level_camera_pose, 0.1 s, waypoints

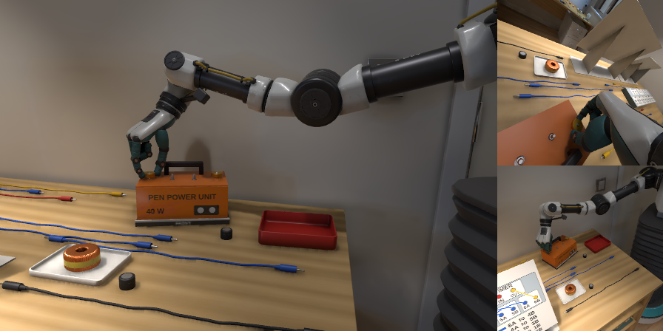R -215 212 802, 0 100 0, -79 0 -61, 10, tips 16 30 124, 15 65 126, 7 45 63, -10 42 56, -22 42 51. Base. Camera 1138, 1 23 97, 100 -3 0
R446553450500600500421500439010t500500500i500500500m500500500r500500500l500500500 B500500500

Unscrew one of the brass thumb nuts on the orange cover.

R446553450500600500421500439000t500501500i501500500l501499501
